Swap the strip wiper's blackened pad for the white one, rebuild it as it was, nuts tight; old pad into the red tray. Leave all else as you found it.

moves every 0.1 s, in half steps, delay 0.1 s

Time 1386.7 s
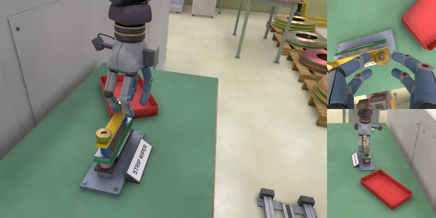C533 R487576373500600500558500581040t519472646i518528646m482528647r482472647e540455321

R487500489498616500500
R485500492500616500500
R483500494500616500500
R482500498498616500500
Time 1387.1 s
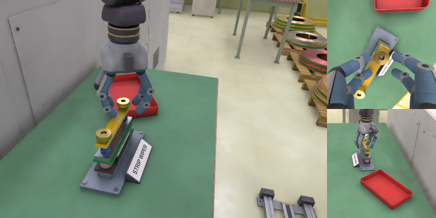C533 R484576371500600500597500523040t519472646i518528646m482528647r482472647e539455321

R482500502498616500500
R484500504498608498500
R490502503500570498500
R496500502500530500500
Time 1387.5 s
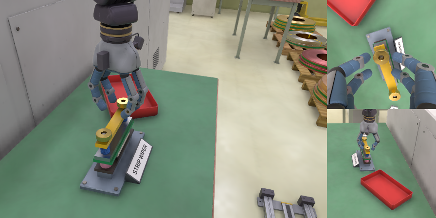C533 R481576372500600500585500447040t519472646i518528646m482528647r482472647e537456322

hold
hold
Rt500501500i500499500m500498500r500502500
Rt500505500i500495500m500495500r500505500
Rt500508500i500492500
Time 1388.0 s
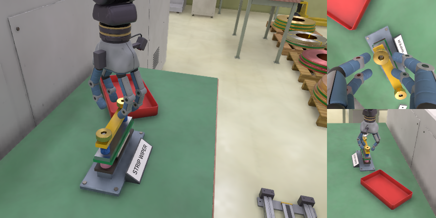C533 R481576372500600500583500444038t519473646i518527646m482526647r482474647e537456322

Rt500505500i500495500m500495500r500505500
Rt500505500i500495500m500495500r500505500
Rt500499500i500496500m500495500r500505500
Rt500503499i500496499m500497499r500503499
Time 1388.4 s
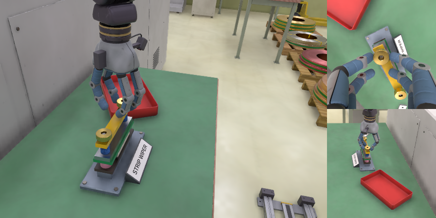C533 R481576372500600500583500444027t519478647i518522647m482520647r482480647e537456322

Rt500507498i500490497m500492497r500508497
Rt500512496i500485494m500487495r500513495
Rt500512496i500484494m500488495r500512495
R500500500500498500500t500513496i500483494m500490497r500510497
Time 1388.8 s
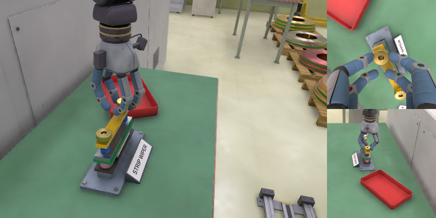C533 R481576372500600500583500445024t519480646i518520646m482509642r482491642e537456322

R502500500500490500500i500483494
R504500498500478500500m500497500
R506500497500460500500r500502499
R510500497500440500500t500511496i500485495m500499500r500501500
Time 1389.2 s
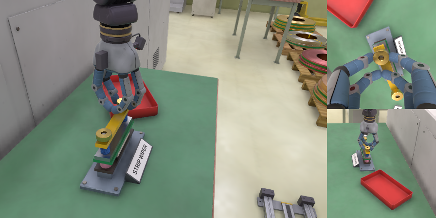C533 R481576372500600500591500458024t519480646i518520646m482507642r482493642e537456321

R514500496502414500500t499510497i500486496m500501500r500499500
R516500498502394500500t499509498i500488497m500502501r500498501
R516500502500382500500t499508498i500489497m500503501r500497501
R517500504500380500500i500490497m500503501r500497501
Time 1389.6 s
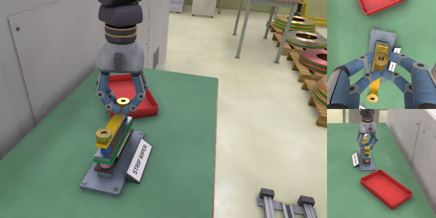C533 R484576371500600500599500514024t519480647i518520647m482508643r482492643e538455321

R515500508500382500500t499506498i500491498m500505502r500495502
R513500511502382500500t499504498i500493498m500506502r500495502
R510500515502380502500t499503499i500494499m500506502r500494502
R508500515500380502500
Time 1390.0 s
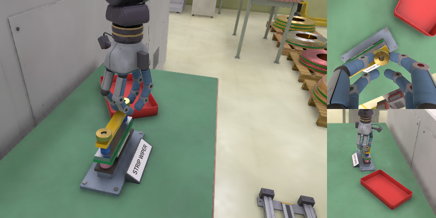C533 R487576374500600500548500588025t519480647i518521647m482514645r482487645e540455322

R504500518500382500500t500505498i500490497m500499499r500501499
R500500518502382500500t500508497i500486495m500494498r500506498
R498500518502380500500i500486495
R494498517500380500500t500510497i500484494m500493497r500507497
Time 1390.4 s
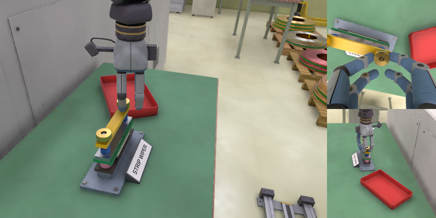C533 R487576377500600500468500595025t519480646i518521647m482511644r482489644e540456323

R489498513500382500500
R489500513502382500500t499509497i500486495m500498499r500502499
R485500510502380500500t499508497i500487496m500501501r500499501
R485500508502380500500i501489496m500503501r500497501
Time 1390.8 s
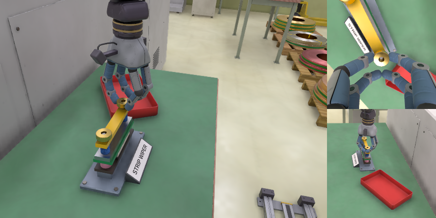C533 R485576379500600500408500540024t519480647i518520646m482508642r482492642e538457325

R482500504500382500500t499507498i501490497
R482500498500382500500i501490497m500503501r500497501
R482498498502380502500t499508497i501489496m500500501r500499500
R483498494502380502500i501489496
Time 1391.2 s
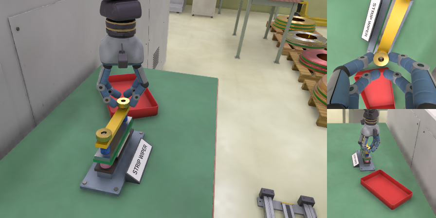C533 R482576380500600500408500460024t519480647i518520646m482511644r482490643e536458326

R485498490502382502500t499508497i501490497m500501500
R486500485500382500500t499509497i501489496m500499499r500501500
R492500483500380500500t499510497i501487496m500498499r500502500
R492500483502380500500t499513495i501484494m500494497r500506498
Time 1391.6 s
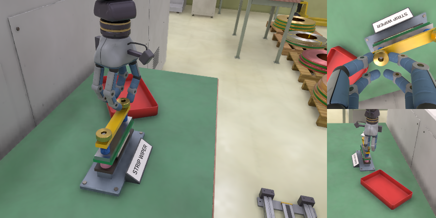C533 R479576378500600500458500409024t519479647i518520646m482511643r482490643e536458325

R500500482502382500500i501484495
R500500482500386500500t500513496i501484495
R502500486500404500500t500511496i501485495m500499500r500501500
R503500490500428500500
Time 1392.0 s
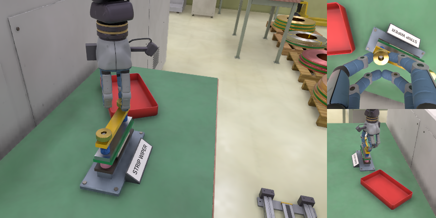C533 R480576374500600500542500409024t520480647i518520646m482507642r482493642e536457323

R501500492500460502500i501486495m500500501r500499500
R500500496500484500500t499510497i501487496m500501501
Rt499509497i501488496r500498500
R500500500500500500500i501489496m500502500
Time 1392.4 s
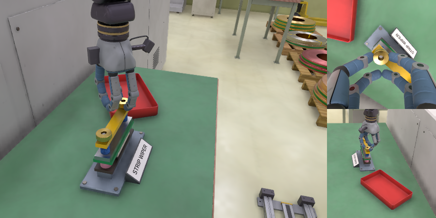C533 R480576373500600500558500419024t519480647i518520646m482508643r482492642e536457322

Ri501489496r500498501
Rt499507498i501492498m500501500r500499501
R498500500500506500500t500502499i500497499m500499500r500501500
R498500500500514500500t500499500i500501500m500499500r500501499
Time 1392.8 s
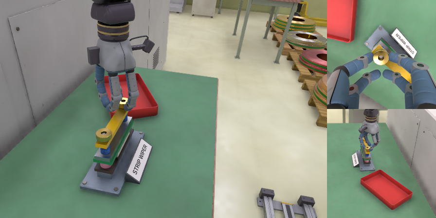C533 R480576373500600500557500418025t519479647i518520647m482509643r482491643e536457322

R498500502500528500500m500500501r500500499
R497500506500544500500t500499500i500501500m500501500r500499500
R497500510498572500500i500501500m500502500r500498500
R498500514498596500500t500498500i500503500m500503500r500496501
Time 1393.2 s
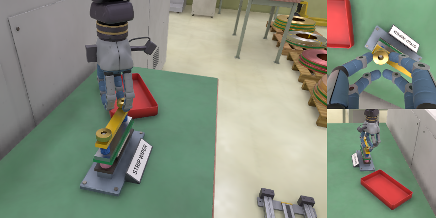C533 R479576374500600500536500407029t519477647i518522647m482509643r482491642e536457323

R500500518498610500500t500494500i500506500m500511502r500488502
R502502518500612498500t500493500i500506500m500515503r500485503
R506500515500612498500t499496500m500514503r500486503
R508500513500612500500t499500500m500510502r500491502
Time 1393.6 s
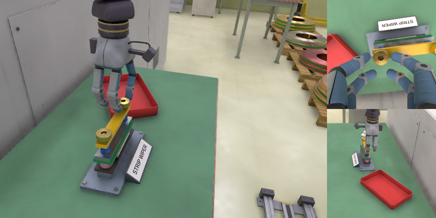C533 R479576378500600500454500411041t519471647i518527647m482522646r482477645e535458325

R512500513500614500500
R513502511498614500500r500497501
R517500508498612500500
R517500504500612500500m500501500
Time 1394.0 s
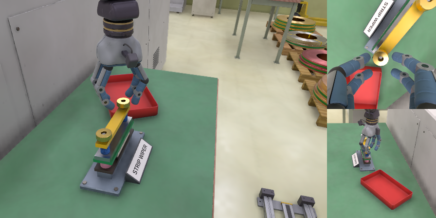C533 R482576380500600500404500471040t518472647i518528647m482527647r482473646e536458326

R518500500500612500500
R516500498498614500500
R516500496498614500500
R515500492498612500500
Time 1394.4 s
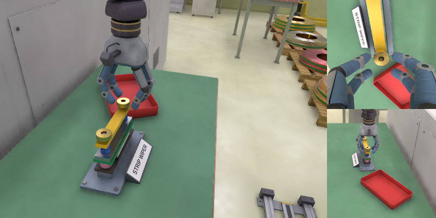C533 R485576380500600500412500548040t518472647i518528647m482528647r482472647e538457325

R513500486500612500500
R508500485500612498500
R506502483498612498500
R504500485498606500500
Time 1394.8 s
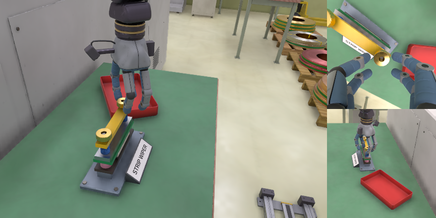C533 R487576377500600500472500596040t518472647i518528647m482528647r482472647e540456323

R503498490500570500500
hold
R500500500500504500500
hold
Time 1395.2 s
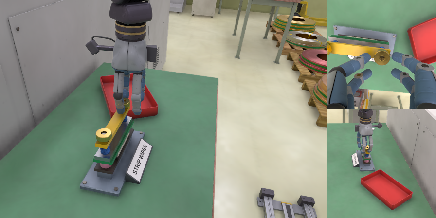C533 R488576376500600500502500600040t518472647i518528647m482528647r482472647e540455323

Rt500503500i500498500m500498500r500502500
Rt500506500i500495500m500495500r500505500
hold
Rt500506500i500495500m500495500r500505500
Rt500505500i500495500m500495500r500505500
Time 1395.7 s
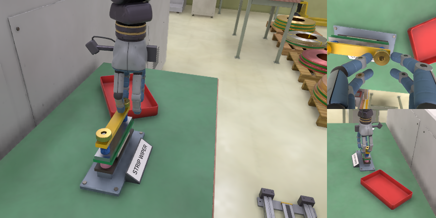C533 R488576376500600500502500600032t518477647i518524647m482524647r482476647e540455323

Ri500495500m500495500r500505500
Rt500504499i500496499m500496499r500504499
Rt500508497i500490496m500492497r500509497
Rt500512495i500484494m500487495r500513495
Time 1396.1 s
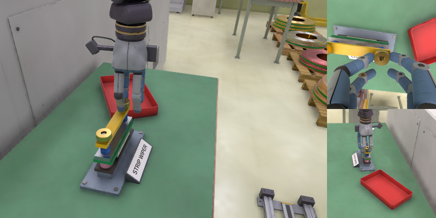C533 R488576376500600500502500600026t518480647i518522647m482519646r482481646e540455323

R500500502500492500500
R500500504500478500500t500513495i500482494m500490496r500510496
R499500506500458500500t500512496m500496499r500504499
R499498510500438500500t500511496i500485495m500499500r500501500
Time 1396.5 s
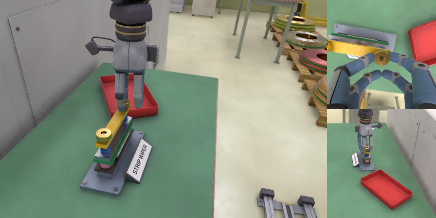C533 R488576376500600500492500600024t518481646i518521646m482507642r482493642e540455323

R495498513502414500500t500509497i500487496m500502501r500498501
R492500515502396500500t500508498i500489497m500503502r500497502
R489500513502386500500t499508498i500490498m500504502r500496502
R489500513500384500500t499507498i500492498m500505502r500495502
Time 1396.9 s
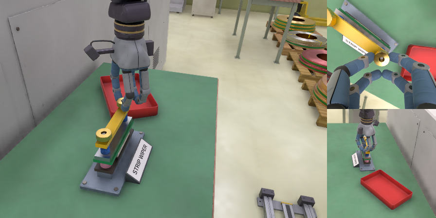C533 R486576378500600500436500576024t519480647i518521646m482509643r482491643e539456324

R485500508500384500500t499505499i500494499m500506502r500494502
R483500508500384500500
R482500502500384502500t499504499i501496499m500504501r500496501
R482500500502384502500i501496499m500503501r500497501
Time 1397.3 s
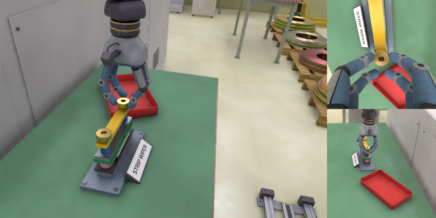C533 R484576380500600500400500506025t519480648i518521647m482515645r482486645e537458326

R481500496502384502500i501497499r500497500
R483500492502384500500t499504498i501497499m500503500
R485500490500384500500i501497499m500502500
R488500485500384500500t500507497i501494498m500498499r500502499
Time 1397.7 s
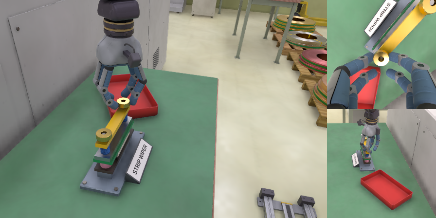C533 R480576379500600500427500432026t518479647i518521647m482517646r482483645e536458325

R490500483502384500500t500510497i501490497m500493498r500507498
R494498483502384502500t500514495i501485495m500487496r500512496
R498500482500384500500t499515495i501483494m500488495r500512496
R500500482500388500500t499514495i501484494m500492497r500508497
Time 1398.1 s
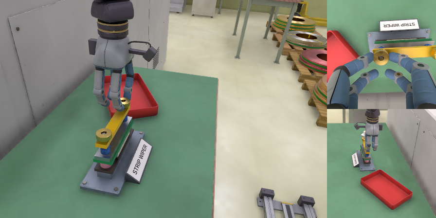C533 R479576376500600500499500400024t519480647i518520646m482510643r482490643e535458324

R502500484500404500500t499511496i502486495m500499500r500501500
R505498487500428500500t499509497i502490497m500503502r500496502
R501500492500460500500t499508498i502492498m500505502r500494502
Rt499506498i502494498m500506502r500494502
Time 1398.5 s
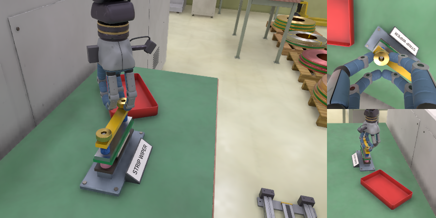C533 R479576373500600500556500417024t519480647i518520646m482508643r482492643e536457322

Ri502495499m500506502r500494502
Rt499505499i502496499m500505502r500495502
Rt500504499i502497499m500502501r500498501
R500500500500506500500t500502499i501499499m500499499r500501499
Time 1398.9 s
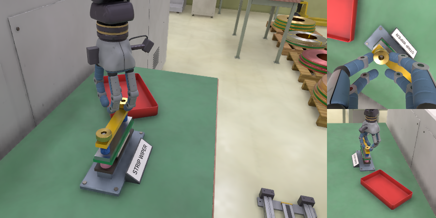C533 R480576373500600500558500419025t519479647i518521647m482515646r482485645e536457322

R500500502500514500500t501500500i500501500m500497499r500503499
R498500504500528500500m500498499r500502499
R497500506498546500500t500499500i500501500m500500499r500500499
R497500510498574500500i500501500m500502500r500499500
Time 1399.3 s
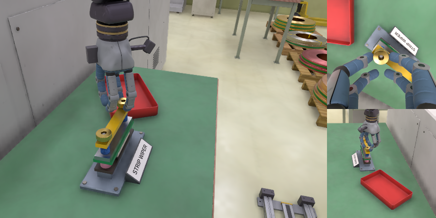C533 R479576374500600500542500409028t519478648i518522647m482513644r482487644e536457323

R498500514500600500500t500497499i500503500m500504500r500496500
R500500516500612500500t500494499i500506500m500510501r500491501
R502502518500616500500t500493499i500506500m500512502r500488502
R506502517498616500500t499496500i500504500m500511502r500489502
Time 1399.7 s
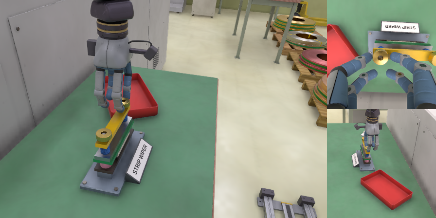C533 R479576377500600500470500405038t519472647i518527647m482521645r482480645e535458324

R510500515498616500500t499500500
R514500513500616500500
R515500510500616500500t500501500
R515500506498616500500m500501500r500499500
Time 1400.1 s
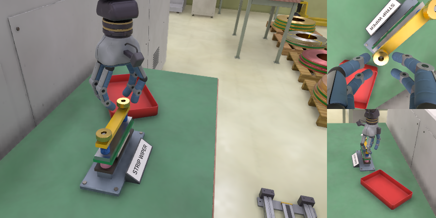C533 R481576380500600500410500457040t518472647i518528647m482527646r482473646e536458326

R517500504498616500500
R518500500498616498500
R518500496500616498500
R515500492500616500500
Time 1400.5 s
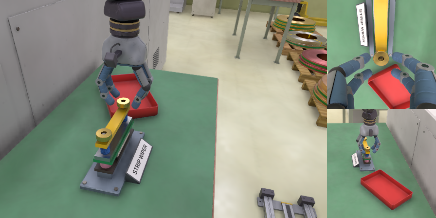C533 R485576380500600500407500536040t518472647i518528647m482528646r482473646e538457325

R515500490500616500500
R513500488498616500500
R508500485498616500500
R504500483498616500500
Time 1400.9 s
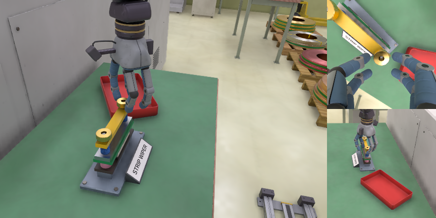C533 R487576377500600500462500592040t518472647i518528647m482528646r482472646e540456324

R502500482500616500500
R500500482500616500500
R496500482498616500500
R490500485498616500500
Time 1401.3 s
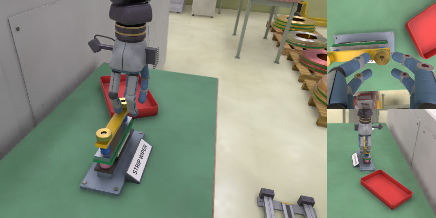C533 R487576374499600500541500591040t518472647i518528647m482528646r482472646e540455322

R488502487498616498500
R487500489498614498500
R485500492500616500500
R483500494500616500500
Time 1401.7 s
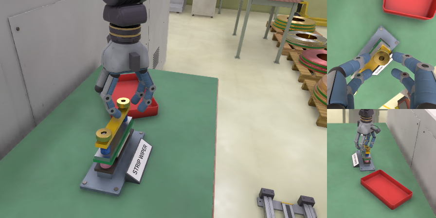C533 R485576372500600500594500533040t518472647i518528647m482528646r482472646e539455321

R482500498500616500500
R482500502498616500500
R484500504498608500500
R491500505498570500500
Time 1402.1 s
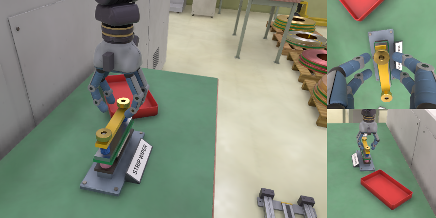C533 R481576372500600500590500456040t518472647i518528647m482528646r482472646e537456321

R496500502500530500500
hold
hold
Rt500502500i500498500m500499500r500501500
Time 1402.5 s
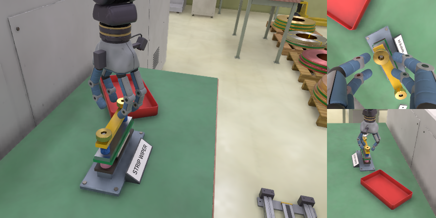C533 R481576372500600500583500444040t518472647i518528647m482528646r482472646e537456322

Rt500505500i500495500m500495500r500505500
Rt500505500r500508500
Rt500505500i500495500r500504500
Rt500505500i500495500m500496500r500504500
Rt500505500i500495500m500496500r500504500
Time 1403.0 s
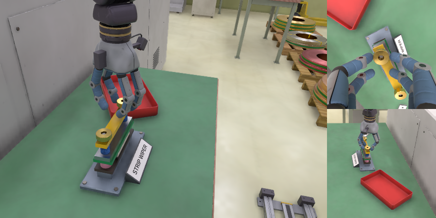C533 R481576372500600500583500445029t518478647i518523647m482523646r482478646e537456322

Rt500501500i500496500m500496500
Rt500504498i500494498m500496499r500504499
Rt500509497i500488496m500491497r500509497
Rt500513495i500483493m500486494r500514494
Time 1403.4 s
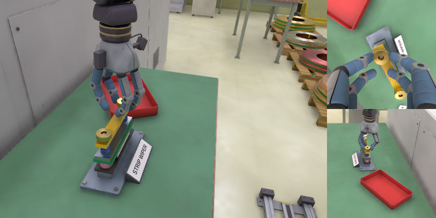C533 R481576372500600500583500445026t518479647i518521647m482517645r482484645e537456322

R500500500500498500500
R502500500500490500500t500513496i500482494m500491497r500508497
R504500498500478500500t500513496m500496500
R506500497500460500500
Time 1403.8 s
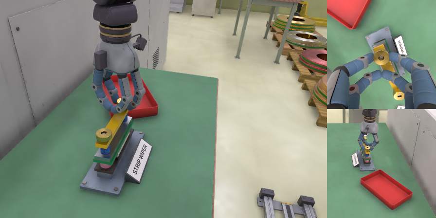C533 R481576372500600500587500451024t518480647i518520646m482507642r482494642e537456321

R510500497500440500500
R514500496502414500500t500510496i500486495m500501500r500500501
R516500498502394500500t499509497i500489496m500504501r500497501
R516500502502384500500t499507498i500490497m500505502r500495502
